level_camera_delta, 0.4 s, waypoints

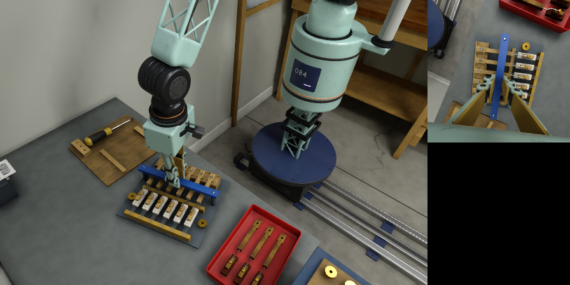R -104 698 537, 0 100 0, -38 0 -92, 21. Base. Camera 785, 1 72 70, 100 -1 0

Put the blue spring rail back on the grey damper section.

R500510500500499500489 B500501500
